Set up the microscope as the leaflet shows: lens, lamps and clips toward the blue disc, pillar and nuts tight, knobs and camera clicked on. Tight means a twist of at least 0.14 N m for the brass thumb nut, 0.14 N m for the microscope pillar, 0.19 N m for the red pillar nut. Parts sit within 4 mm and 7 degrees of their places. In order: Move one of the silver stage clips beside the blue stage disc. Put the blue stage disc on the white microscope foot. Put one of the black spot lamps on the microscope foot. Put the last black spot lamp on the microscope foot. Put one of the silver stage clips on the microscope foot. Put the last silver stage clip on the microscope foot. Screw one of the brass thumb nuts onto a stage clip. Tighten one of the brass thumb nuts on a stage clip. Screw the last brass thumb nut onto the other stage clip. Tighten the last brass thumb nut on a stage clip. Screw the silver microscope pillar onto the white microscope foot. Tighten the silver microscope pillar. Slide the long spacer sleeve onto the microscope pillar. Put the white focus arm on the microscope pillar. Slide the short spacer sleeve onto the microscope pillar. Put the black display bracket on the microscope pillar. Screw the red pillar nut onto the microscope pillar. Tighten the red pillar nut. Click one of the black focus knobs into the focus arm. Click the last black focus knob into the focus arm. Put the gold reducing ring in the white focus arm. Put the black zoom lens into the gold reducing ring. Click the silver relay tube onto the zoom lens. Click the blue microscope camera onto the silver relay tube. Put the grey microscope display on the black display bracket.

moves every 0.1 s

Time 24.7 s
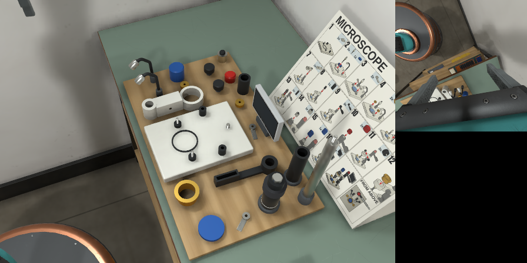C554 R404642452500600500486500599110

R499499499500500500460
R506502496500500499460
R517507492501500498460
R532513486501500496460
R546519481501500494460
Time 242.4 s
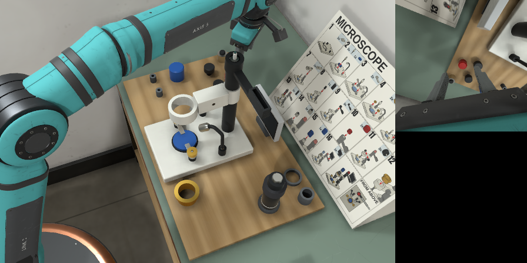C554 R531684445495599511453507412057

R482555520493473494500
R483547513492474495500
R486535508494479496500
R491521504496486498500
R495509501498493499500
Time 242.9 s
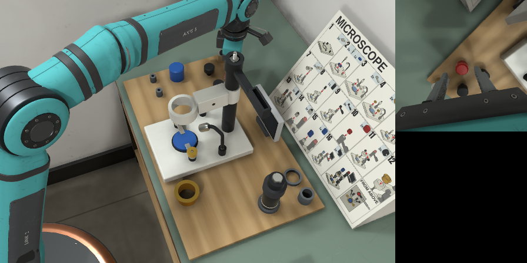C554 R525701450500600501483501401057

hold
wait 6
R499498498
hold
hold
hold
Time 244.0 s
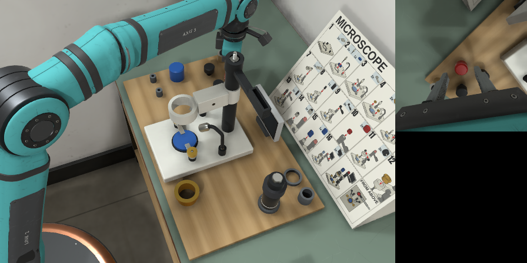C554 R525701450500600500484500401057

R500508499500500500488
R500517499
R500522499
R500519499
R499511498
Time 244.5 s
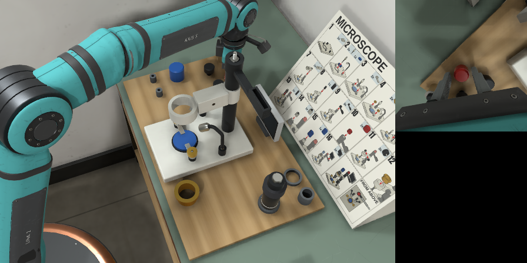C554 R525708450500600500484500401045

hold
hold
hold
R499498500500500500460
R499499500500500500460
R499499499500500500463
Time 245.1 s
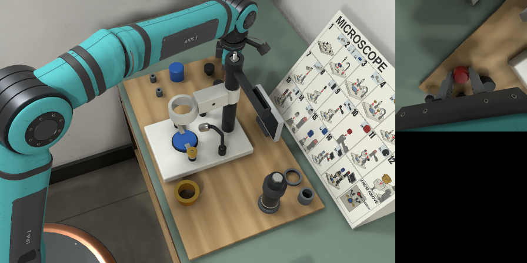C554 R525709450500600500484500401033

hold
R500492499
R500480499500499500500
R499462499500498500500
R499446499500497500500
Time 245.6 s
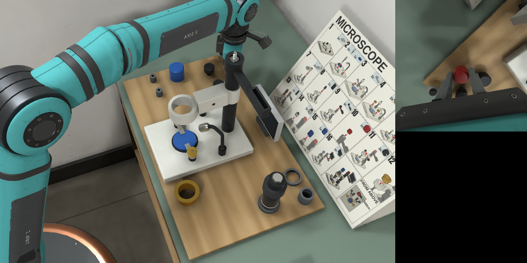C554 R525702450500600500485500401033

R499435499500497500500
R499431499500497500500
R499430497500497500500
R499430493500496500500
R498432486500496500500
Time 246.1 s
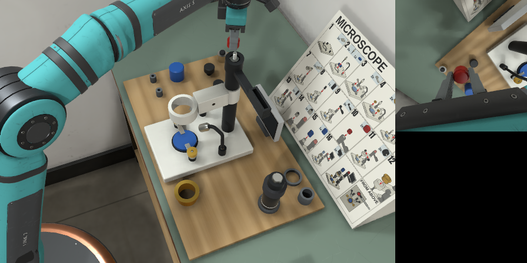C554 R525675449500600500490500401033

R497435478500495500500
R496439468500495499500
R496444458500494499500
R494451450500494500500
R494458445499494500500
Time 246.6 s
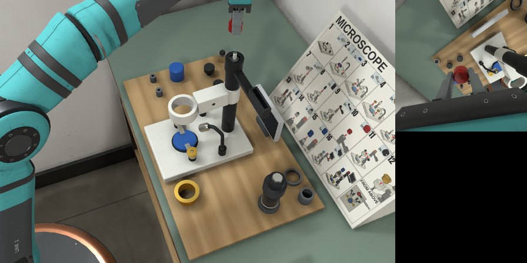C554 R524650436500600501498501400033

R494462441499495500500
R494464440499495500500
R493466440500494500500
R494470442500494500500
R494481453499495500500
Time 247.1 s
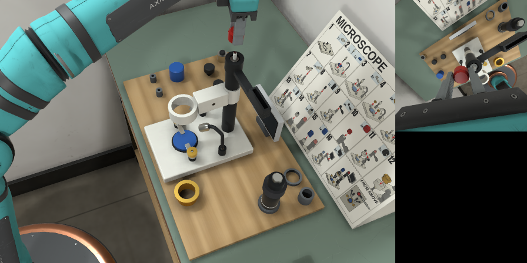C554 R521635411500600501507501400033

R496496469499497500500
R498506485
R499507494
hold
hold
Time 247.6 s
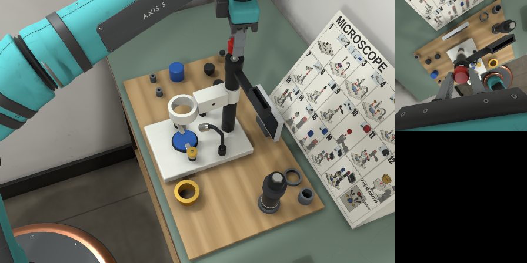C554 R521636403500600500510500400033

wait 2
R499501499
R499503498
R498504498
R498503498
R499503499
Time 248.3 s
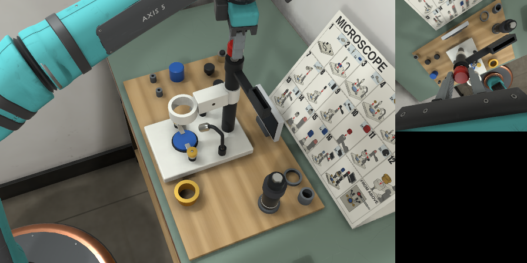C554 R520637402500600500510500400033

R499503499
hold
R499500499
R499499499
hold
R499499499500500501500
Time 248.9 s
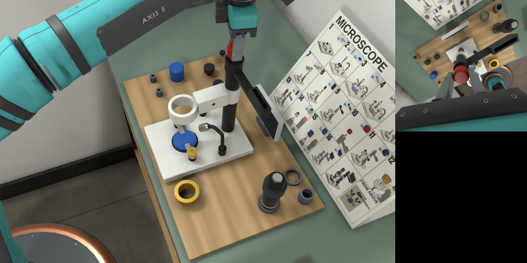C554 R521638403500600500510500400033

hold
hold
R499501499
R499503499
R499505499
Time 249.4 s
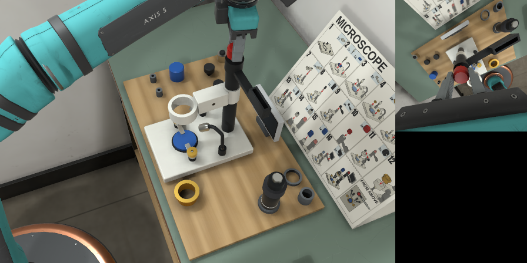C554 R521639403499600500510500400033

R499505498500504500500
R499503498500523500500
R499501499500544500500
R499501499500560500500
R499501499500566500500
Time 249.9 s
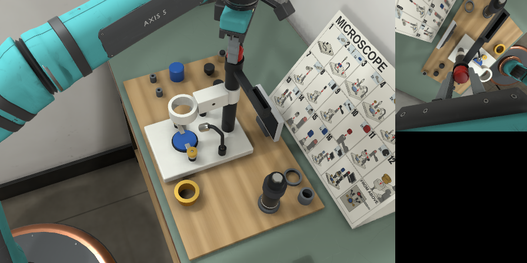C554 R521640402499600500459500409033

R499501499500568500500
R499501499500568500500
R499501499500568500500
R499501499499568500500
R499501499499568500500
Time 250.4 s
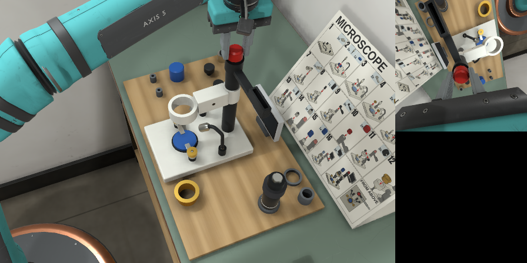C554 R521640402499600500401499487033

R499501499499568500500
R499501499499568500500
R499501499500568500500
R499501499500567500500
R499501499500567500500
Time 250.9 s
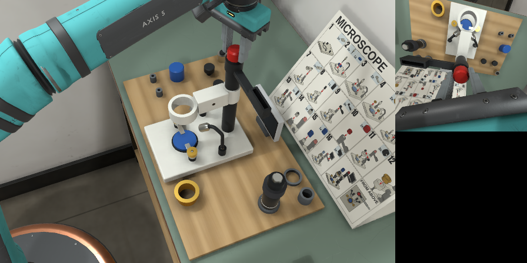C554 R521640402500600501437499577033

R499501500499568501500
R499501500499568501500
R499501499499568501500
R499501499500568500500
R499501499500568500500
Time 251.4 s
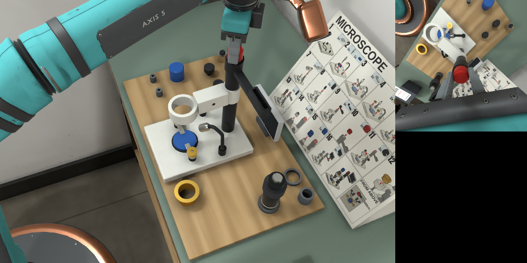C554 R520640402500600501533500595033

R499501499499568500500
R500501499499568501500
R500501499499568501500
R499501499500568501500
R499501499500568501500
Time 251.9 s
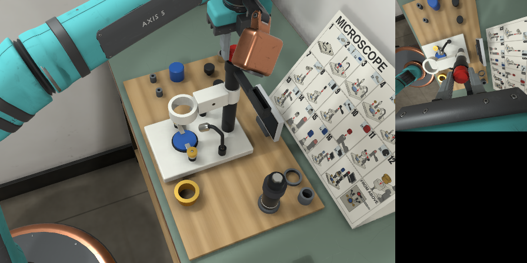C554 R521640403500600500598500522033

R499501499500568501500
R499501499499568501500
R499501499500567501500
R499501499500552501500
R499501499500530501500
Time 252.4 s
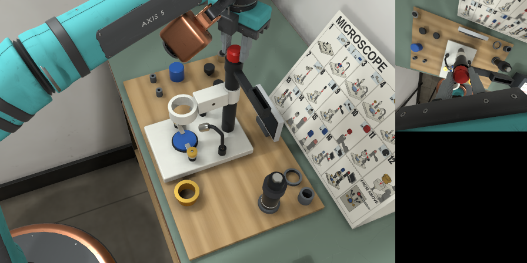C554 R521641403500600500576500435033

hold
hold
hold
R499500499500497501510
R499500499500491500507
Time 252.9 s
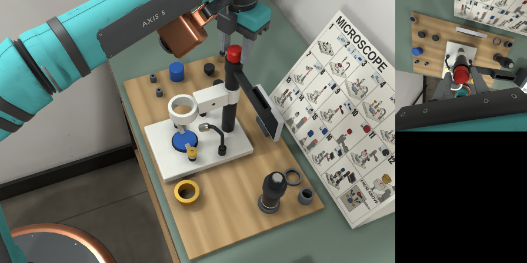C554 R521641403500600500574500433043

R499499499500472500500
R498498498500453500500
R499498498500439500500
R499499499500434500500
R499499499500433500500
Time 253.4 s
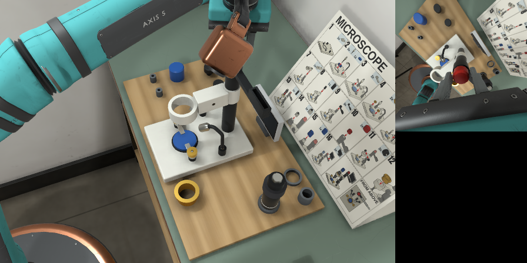C554 R521641403500600500600500502040

R499498499500433499500
R499498499500433499500
R499498498500433499500
R499499499500433500500
R499499499500433500500
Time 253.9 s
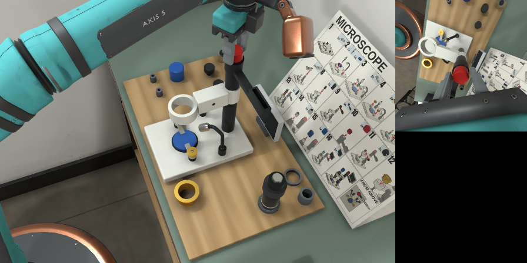C554 R521641403500600500559500581040

R499499499500433500500
R499498498501433499500
R499498498501433500500
R499498498501433500500
R499499499500433500500
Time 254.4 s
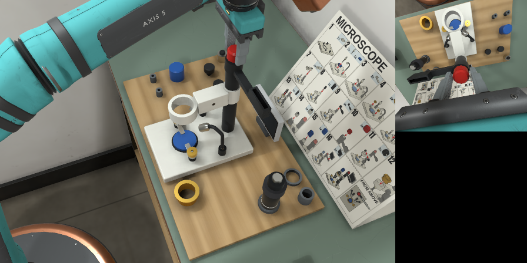C554 R521641402500600500453500588040

R499499499500433500500
R499498499501433500500
R499498499501433500500
R499498498501433500500
R499499499500433500500
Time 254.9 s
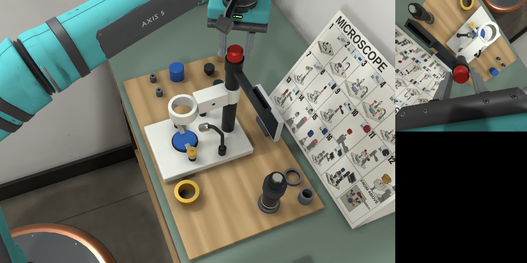C554 R521641402500600500400500507040

R499499499500433500500
R499499499500433500500
R499499499500433500500
R499498498500433501500
R499499499500432501500
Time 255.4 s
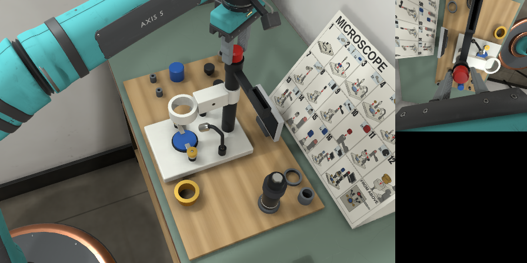C554 R520641402500600500442500419040

R500499499500432501500
R499499499500433500500
R499498499499449500500
R499498499499472500486
hold
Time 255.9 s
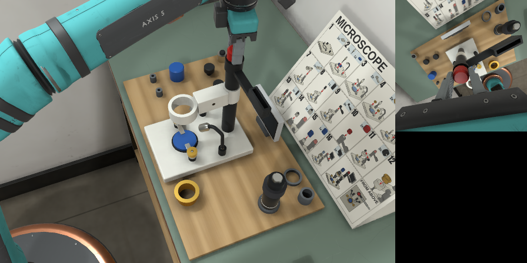C554 R521641402500600500514500401033

R499499499500502500500
R499499499500520500500
R499499499500542500500
R499499499500558500490
R499499499500565500500
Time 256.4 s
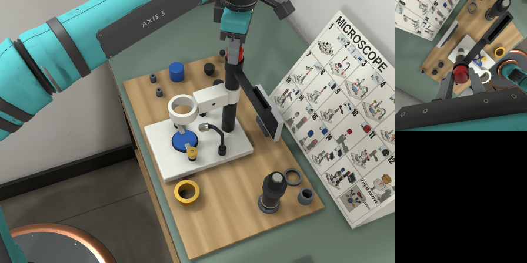C554 R521641403500600500466500406033

R499499499500567500500
R499499499500567500500
R499499499500567500500
R499499499500567500500
R499499499500568500500
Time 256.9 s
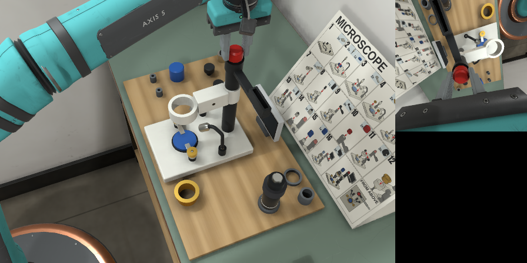C554 R521641403500600500402500480033

R499499499500568500500
R499499499500568500500
R499499499500567500500
R499499499500567500500
R499499499500567500500
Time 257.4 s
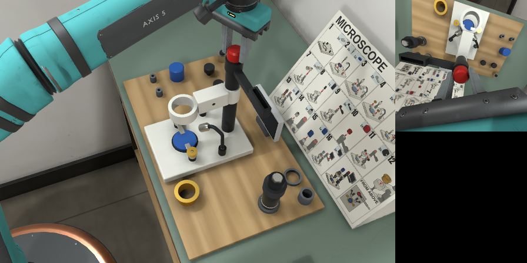C554 R521641403500600500432500573033

R499499499500567500500
R499499499500567500500
R499499499500568499500
R499499499500568499500
R499499499500568500500
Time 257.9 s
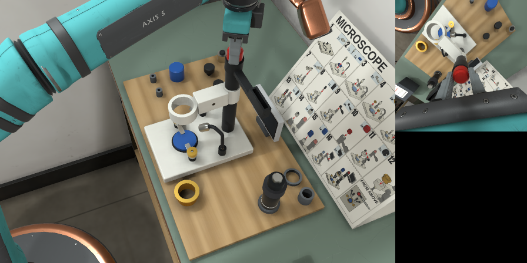C554 R521641402500600500527500596033

R499499499500567500500
R499499499500567500500
R499499499500567500500
R499499499500567500500
R499499499500567500500
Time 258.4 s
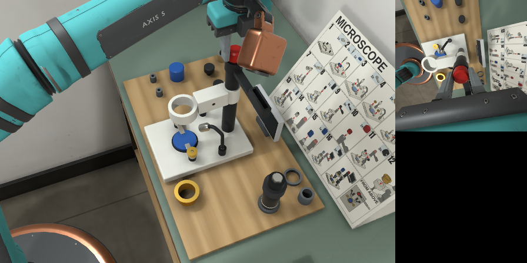C554 R521641402500600500596500528033

R499499499500568500500
R499499499500568500500
R499499499500568500500
R499499499500557500500
R499499499500535500500
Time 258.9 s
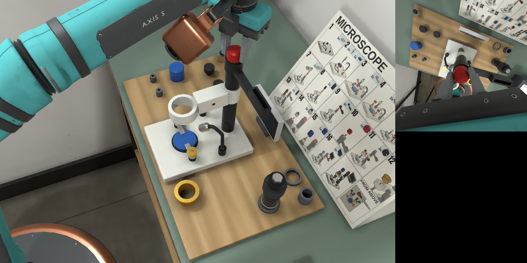C554 R521641402500600500581500442033

R499499499500515500500
hold
hold
hold
R499499499500497500510
R499499499500491500507
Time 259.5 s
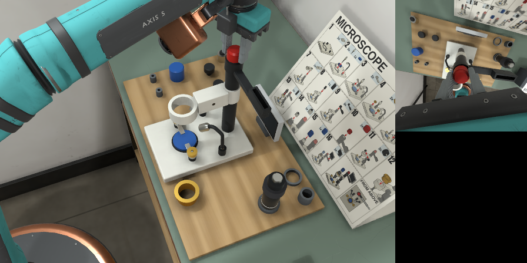C554 R521641402500600500573500432039

R499499499500473500500
R499498499500453500500
R499498498500439500500
R499499498500434499500
R499499499500433499500
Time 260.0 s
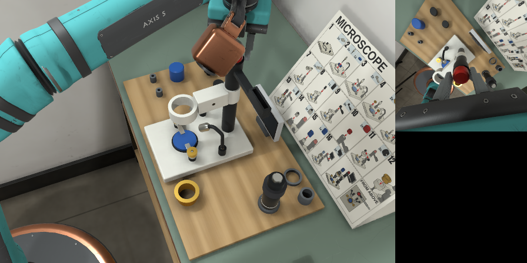C554 R521641402500600500600500492040

R499498499500433499500
R499498499500433500500
R499499499500433500500
R499499499500433500500
R499499499500433499500
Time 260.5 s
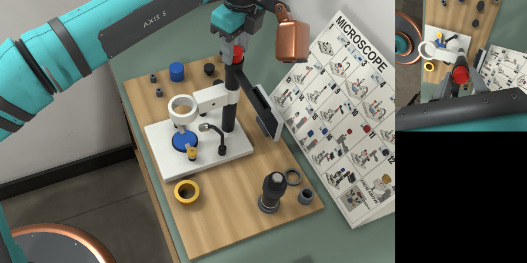C554 R521641403499600500559501581040

R499498498501433499500
R499498498501433499500
R499498498501433500500
R499499499500433500500
R499499499500433500500
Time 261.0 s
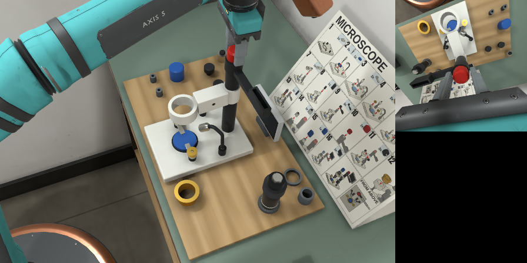C554 R521641402500600500463500593040

R499498499500433500500
R499498499501433500500
R499498499501433500500
R499499498501433500500
R499499498500433500500
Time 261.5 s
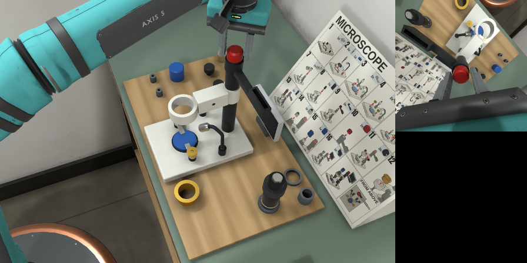C554 R521641403500600500404500527040

R499499499500433500500
R499499499500433500500
R499499499500433500500
R499498499500433501500
R500498499500433501500
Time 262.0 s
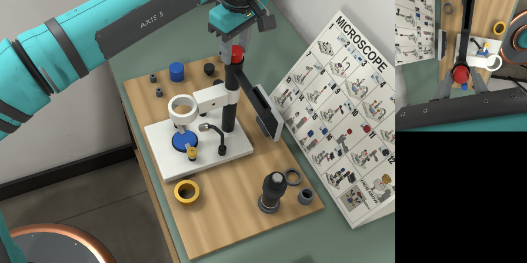C554 R520641402501600500434501425040

R500499499499433500500
R499499499500433500500
R498498499500449500500
R499498499500471500485
R500499499499491500500
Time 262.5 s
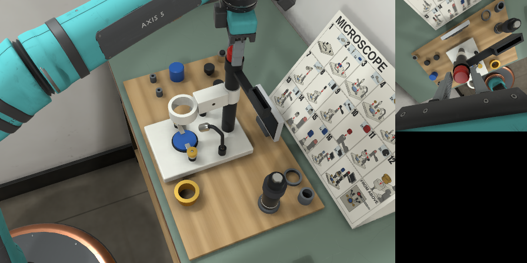C554 R520641403500600501512501401039

R499499499499502500500
R499499499500520500500
R499499499500541500500
R499499499500558500500
R499499499500566500500
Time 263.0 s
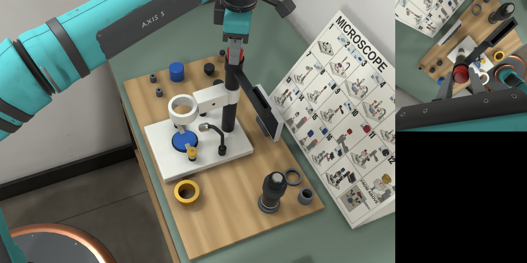C554 R521641403500600500475500403033

R499499499500567500500
R499499499500567500500
R499499499500567500500
R499499499500567500500
R499499499501567500500
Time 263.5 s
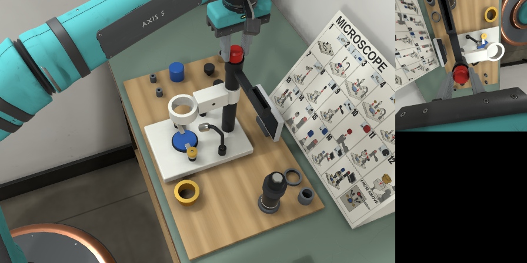C554 R521641403500600500404500470033

R499499499501568500500
R499499499501568500500
R499499499501568500500
R499499499501567500500
R499499499501567500500
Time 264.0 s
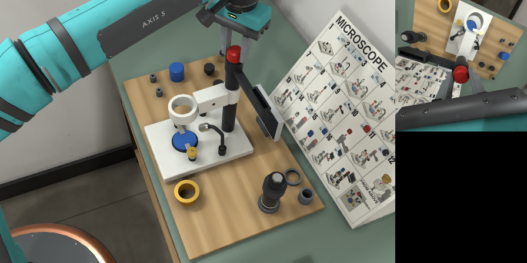C554 R521641402500600500425500566033

R499499499500567500500
R499499499500567500500
R499499499500567500500
R499499499500568500500
R499499499500568499500
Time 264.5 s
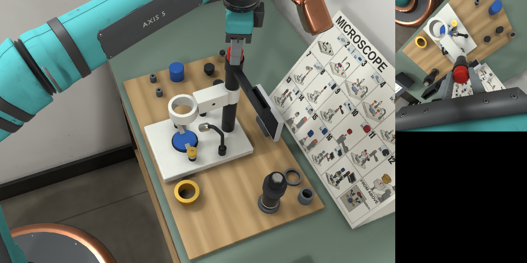C554 R521641402500600500517500599033

R499499499500568499500
R499499499500567500500
R499499499500567500500
R499499499500567500500
R499499499500567500500
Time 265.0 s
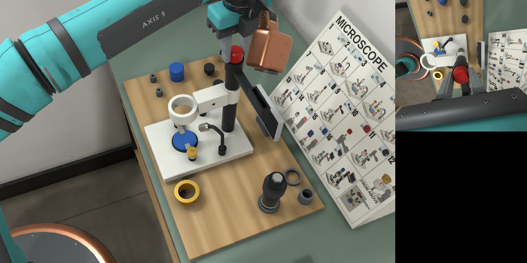C554 R521641402500600500593500537033

R499499499500567500500
R499499499500568500500
R499499499500568500500
R499499499500557500500
R499499499500536500500
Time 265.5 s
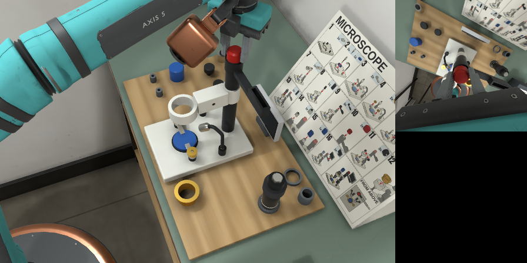C554 R521641402500600500581500442033

hold
hold
hold
hold
R499499499500497499510
R499499499500491499507
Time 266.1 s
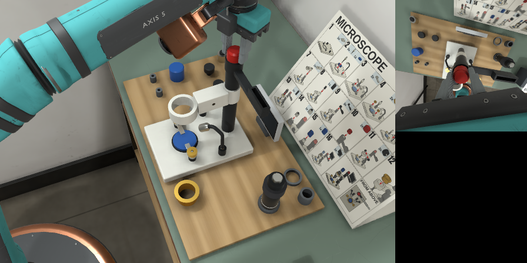C554 R521641402500600500573500432033

R499499499500472500500
R499499499500453500500
R499499498500439500500
R499498498500434500500
R499498498500433499500
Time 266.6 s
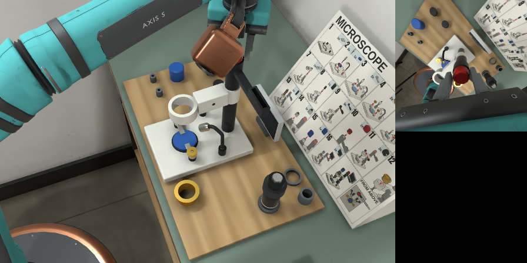C554 R521642403500600500598500482040

R499498499500433499500
R499499499500433499500
R499498499500433500500
R499499499500433500500
R499499499500433499500
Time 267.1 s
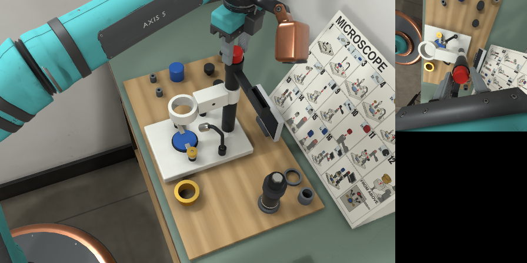C554 R521641403499600500559501580040

R499498499500432499500
R499498499500432499500
R499498499500433500500
R499499498501433500500
R499499498501433500500
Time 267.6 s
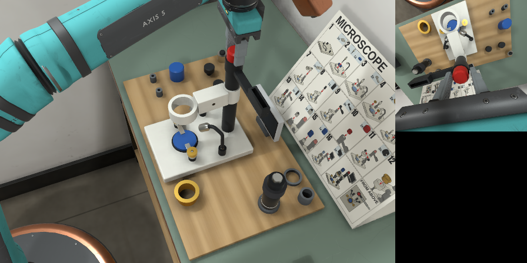C554 R521641403500600499462501593040

R499499498501433500500
R499498499500433500500
R499498499500433500500
R499498499500433500500
R499499499500433500500
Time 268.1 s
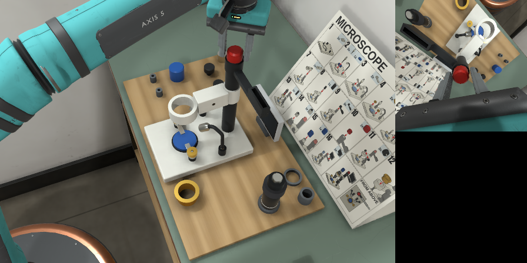C554 R520641403501600500401501517040

R499499499500433501500
R500499499500433501500
R500499498500433501500
R499499498500433500500
R499498499500433500500
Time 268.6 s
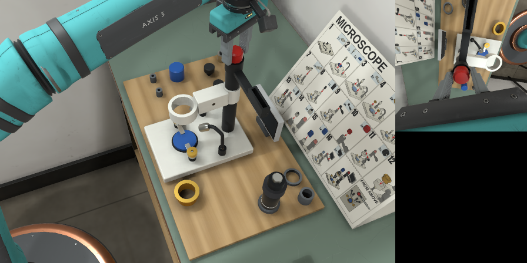C554 R521642402500600500434500425040

R499498499500433500500
R499499499500433501500
R499499499499449501500
R499499499499471500485
R499499499500491500500
